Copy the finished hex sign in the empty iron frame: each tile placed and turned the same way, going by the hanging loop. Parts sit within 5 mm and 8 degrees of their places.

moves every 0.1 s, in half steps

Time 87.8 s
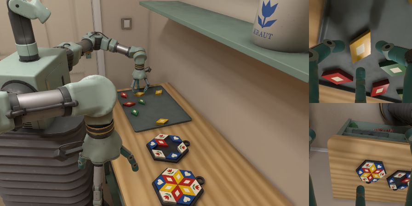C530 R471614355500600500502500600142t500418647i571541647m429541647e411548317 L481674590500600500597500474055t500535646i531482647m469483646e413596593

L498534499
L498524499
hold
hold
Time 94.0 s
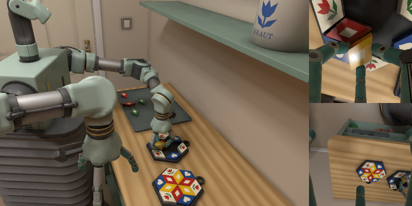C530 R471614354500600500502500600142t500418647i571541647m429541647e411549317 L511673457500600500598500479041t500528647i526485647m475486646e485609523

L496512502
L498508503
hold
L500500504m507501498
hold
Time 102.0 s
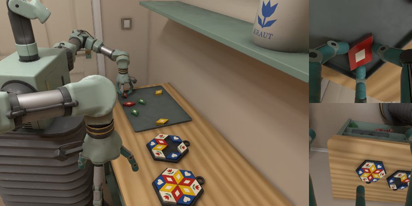C530 R471614355500600500502500600142t500418647i571541647m429541647e412549317 L457679585500600500495500400042t500528646i526486646m475486646e391594595

L499462497
L504452489500494500500
L510456476500484500500
L519464456500468500500
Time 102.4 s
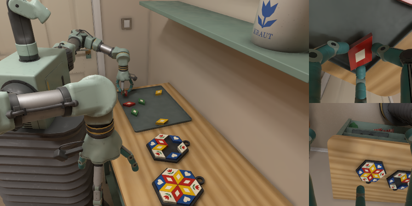C530 R471614355500600500502500600142t500418647i571541647m429541647e412549317 L457673584500600500497500400042t500528646i526486646m475486646e391594595

L529470434500456500500
L543476407500444500500
L552480387500438500500
L558484374498434499500
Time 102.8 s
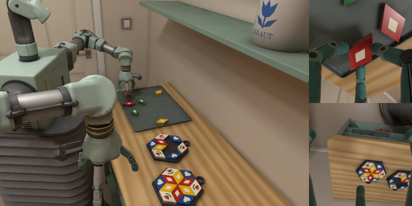C530 R471614355500600500502500600142t500418647i571541647m429541647e412549317 L463669571500600500524500403042t500528646i526486646m475486646e399594595

L560488370498434499500
L559492368498434499500
L559494368500434500500e637502471
L559496368500432500500m506501498e641498462
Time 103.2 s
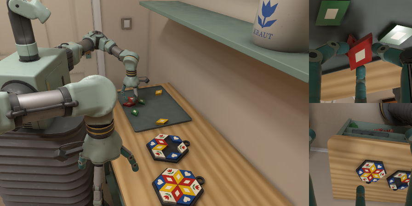C530 R471614354500600500502500600142t500418647i571541647m429541647e411549317 L473668551500600500557500418042t500528646i526486646m475486646e418595592

L561496369500432500500e643500449
L561496369500432500500e639510440
L561496369498432499500e635514431
L561498369498432499500e628522424
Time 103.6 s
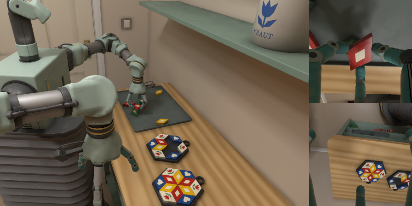C530 R471614354500600500502500600142t500418647i571541647m429541647e411549317 L483668530500600500583500444042t500528646i526486646m475486646e440595584

L560498370498434499500e625520413
L559496368498434499500e617526406
L558498369500434500500e611528398
L559496368500432500500e605524392
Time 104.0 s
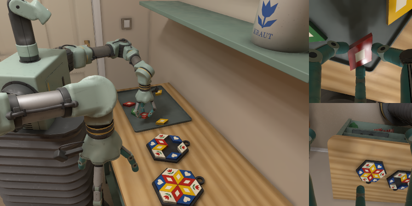C530 R471614354500600500502500600142t500418647i571541647m429541647e411549317 L493668509500600500597500477042t500528646i526486646m475486646e459599570

L561496369501432498500e596524387
L560498370499432497500
L560496370499434497500
L560498370498434499500
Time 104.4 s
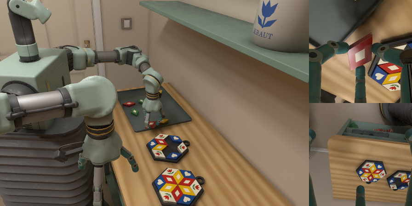C530 R471614354500600500502500600142t500418647i571541647m429541647e411549317 L503668488500600500599500514042t500528646i526486646m475486646e474603552

L560500370498434499500
L560502370498434499500
L559504372500434500500
L553506385500436500500
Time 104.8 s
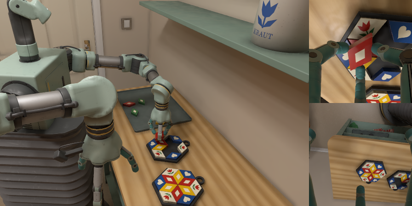C530 R471614354500600500502500600142t500418647i571541647m429541647e411549317 L513669467500600500587500549042t500528646i526486646m475486646e483606531

L544510401500440500500
L533512427499450497500
L522516450499464497500
L511512474499478497500
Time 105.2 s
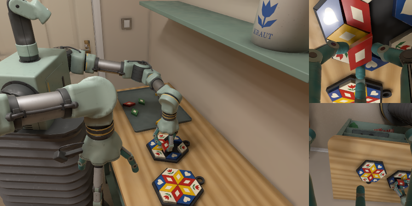C530 R471614354500600500502500600142t500418647i571541647m429541647e411549317 L519671453500600501569500572042t500528646i526486646m475486646e486609515

hold
hold
hold
hold
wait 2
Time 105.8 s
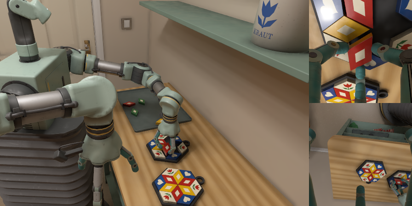C530 R471614354500600500502500600142t500418647i571541647m429541647e411549317 L520672451500600500566499575042t500528646i526486646m475486646e486610513

L497496505
hold
hold
L498496503
hold
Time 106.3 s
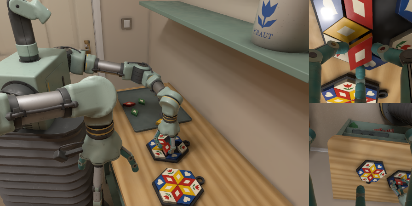C530 R471614354500600500502500600142t500418647i571541647m429541647e411549317 L520672452500600500566499575042t500528646i526486646m475486646e486610514

hold
L497502501
L497508501
L496512500
L497514501
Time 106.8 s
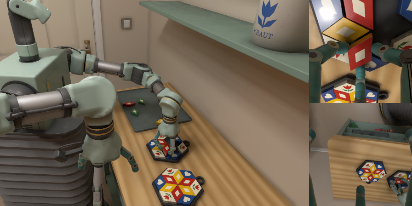C530 R471614354500600500502500600142t500418647i571541647m429541647e411549317 L520673451501600500566499575042t500528646i526486646m475486646e486611513

L496510502
L496508502
hold
L498500503
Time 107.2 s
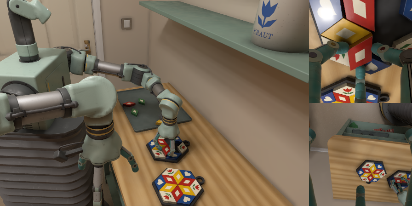C530 R471614354500600500502500600142t500418647i571541647m429541647e411549317 L520675451500600500566500575042t500528646i526486646m475486646e485612513

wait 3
Lt500497499i495503499m504501499
Lt500499500i498501500m501500500
Lt500501500i501500500m499500500
Lt500502500i502499500m498499500
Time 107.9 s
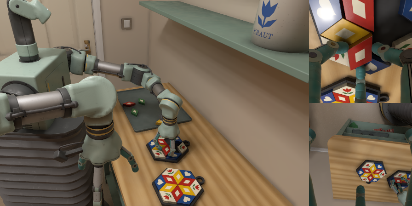C530 R471614354500600500502500600142t500418647i571541647m429541647e411549317 L520675452500600500566500575044t500529647i527485647m474485646e485612513

Lt500504500i503498500m497498500
Lt500504500i504498500m497497500
Lt500505500i505497500m496498500
Li505497500m497498500
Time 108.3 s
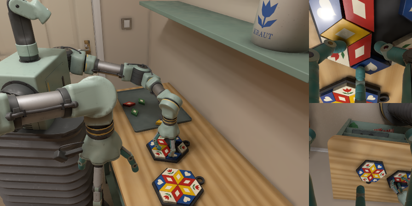C530 R471614354500600500502500600142t500418647i571541647m429541647e411549317 L520675452500600500566499575053t500534647i531483646m470483646e485612513

Li504497500
Lt500501500
Li502498500
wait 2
L496490502i500500501
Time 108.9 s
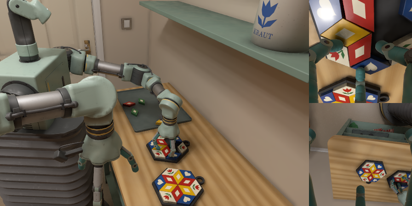C530 R471614354500600500502500600142t500418647i571541647m429541647e411549317 L520675452500600500566500575058t500536647i534480646m469482646e485612513

L498482503500502500500i499500500
L497474512500506500500i498501500
L498470524500514500500i497502500
L493472547500528500500
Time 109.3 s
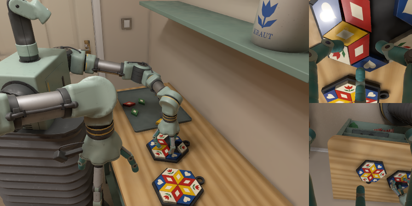C530 R471614354500600500502500600142t500418647i571541647m429541647e411549317 L520672453500600500569499572057t500536647i532481647m469482646e486610515

L492474569500540500500
L492478597500550500500
L491484618500556500500
L492486629500558500500
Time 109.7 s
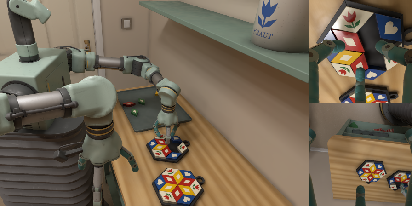C530 R471614354500600500502500600142t500418647i571541647m429541647e411549317 L519669468501600500586499551056t500536647i531482647m469482646e484606527

L490490636500560500500
L490494636500558500500
L490498636500560500500
L490502636500558500500
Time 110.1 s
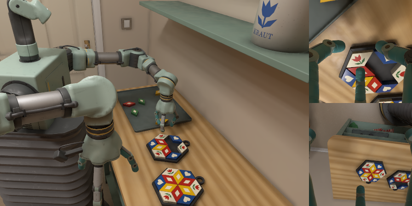C530 R471614354500600500502500600142t500418647i571541647m429541647e411549317 L518668489501600500598499521056t500536647i531482647m469482646e478602545

L490506633502560501500
L489510621502558501500
L492512604502554501500
L493516579500544500500
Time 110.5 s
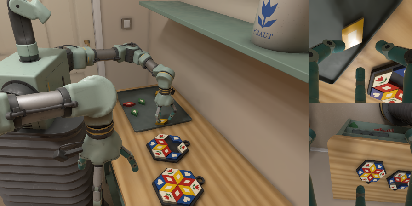C530 R471614354500600500502500600142t500418647i571541647m429541647e411549317 L517670508501600500599499490056t500536647i531482647m469482646e470600558

L495516555500532500500
L495512532
L496506514500510500500
hold
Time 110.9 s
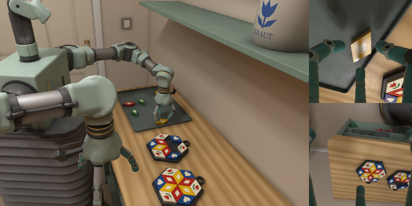C530 R471614354500600500502500600142t500418647i571541647m429541647e411549317 L516672514501600500598499479056t500536647i531482647m469482646e466600562

hold
hold
L498512499500498500500
L499526497
L500536496
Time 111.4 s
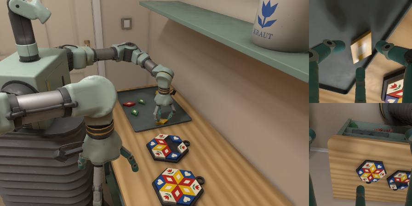C530 R471614354500600500502500600142t500418647i571541647m429541647e411549317 L516674514500600500598500479056t500536647i531482647m469482646e466601562

L499534497
L498524499
hold
hold
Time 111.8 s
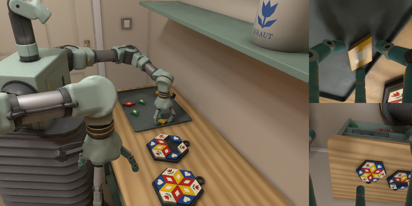C530 R471614354500600500502500600142t500418647i571541647m429541647e411549317 L517679513500600500598500479056t500536647i531482647m469482646e467604561

Lt500496500i496502500m503502500
Lt500488500i489506500m510506500
Lt500488500m510506500
Lt500497499i496502499m503502499
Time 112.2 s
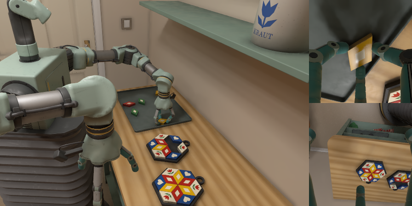C530 R471614354500600500502500600142t500418647i571541647m429541647e411549317 L517679513501600500598500479042t500528647i526485648m474485647e467604561

Lt500497497i493504496m506503497
Li493505496
hold
Lt500496499
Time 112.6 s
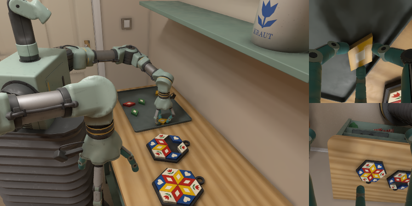C530 R471614354500600500502500600142t500418647i571541647m429541647e411549317 L517679513500600500598500479042t500529646i525486646m475486646e467604561

Li493503498m506501498
hold
hold
Lt500498500i497502499m503501500
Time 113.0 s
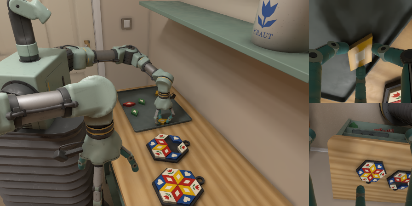C530 R471614354500600500502500600142t500418647i571541647m429541647e411549317 L517679513500600500598500479042t500528646i525485646m475486646e467604561

Lt500501500i500501500m500501500
Lt500502500i501500500m499500500
Lt500503500i502499500m498499500
Lt500504500i503498500m497498500
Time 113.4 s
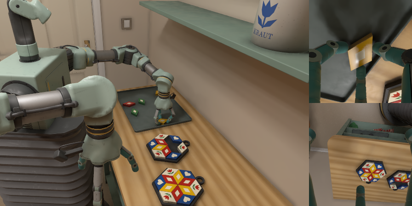C530 R471614354500600500502500600142t500418647i571541647m429541647e411549317 L517679513500600500598500479046t500531646i528485647m473486646e467604561

Li503498500m497498500
Lt500503500i503498500m497498500
Lt500502500m498498500
Lt500502500
hold
L497492501m499499500
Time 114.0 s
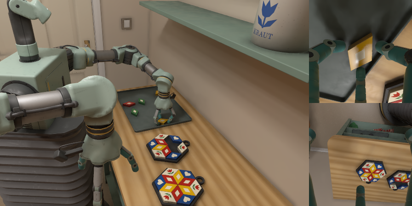C530 R471614354500600500502500600142t500418647i571541647m429541647e411549317 L517679513500600500598500479055t500535646i531483647m469483646e467604561

L497480501
L499472502
L500468500
L498474499
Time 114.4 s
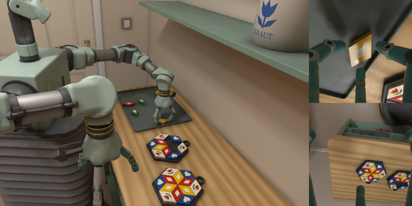C530 R471614354500600500502500600142t500418647i571541647m429541647e411549317 L517676513501600500598499479056t500536646i531483647m469482646e467602561

hold
L497492501
hold
hold
L498504503500502500500
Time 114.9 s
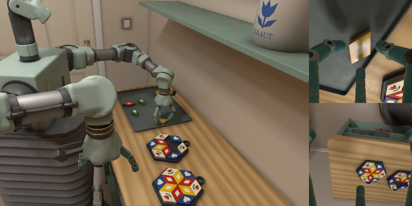C530 R471614354500600500502500600142t500418647i571541647m429541647e411549317 L517674513500600500598500479056t500536646i531483647m469482646e467601562

L500512504500506500500
L500522504
L499528502
L497522501
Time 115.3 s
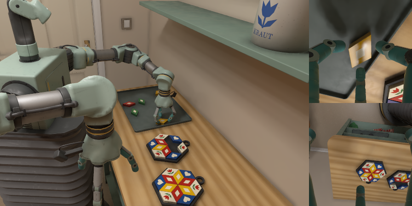C530 R471614354500600500502500600142t500418647i571541647m429541647e411549317 L517677514500600500597500477056t500536646i531483647m469482646e467602561

hold
hold
Lt500497500i496502500m504502500
Lt500489500i489506500m510506500
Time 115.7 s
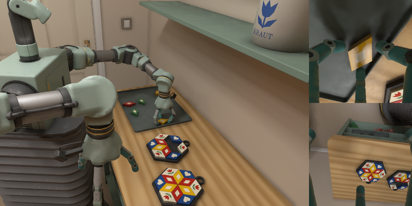C530 R471614354500600500502500600142t500418647i571541647m429541647e411549317 L517679514500600500597500477054t500535646i530483647m469482646e467603561

Lm510506500
L499498502t500499500i498501499m502501499
Lt500499499i494503497m505502498
Lt500497498i493504496m507503497
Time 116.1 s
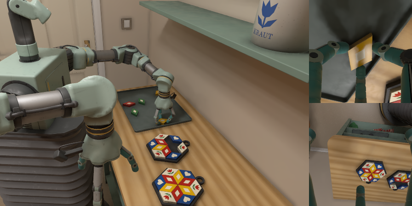C530 R471614354500600500502500600142t500418647i571541647m429541647e411549317 L517679514500600500597500477044t500530646i526486647m474486647e467603561

Lt500494498i491504497m508503497
Lt500495499i492504498m508503498
hold
hold
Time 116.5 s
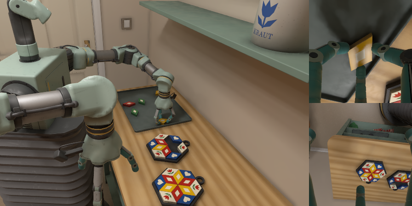C530 R471614354500600500502500600142t500418647i571541647m429541647e411549317 L517679514500600500597500477042t500528646i525486647m474486646e467603561

hold
Lt500497499i494503498m506502498
Lt500499499i498501499m502501499
Lt500501500i501500500m499500500
Lt500502500i502499500m498499500
Lt500503500i503498500m497498500
Lt500504500i504498500m496497500
Lt500505500i504497500
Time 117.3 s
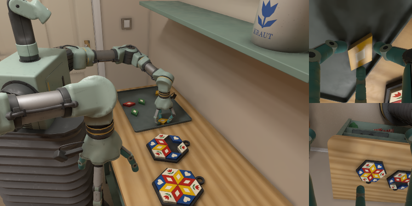C530 R471614354500600500502500600142t500418647i571541647m429541647e411549317 L517679514500600500597500477051t500533646i529484647m470484647e467603561

Lm498498500
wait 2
L497496501
L497486501
L497474501
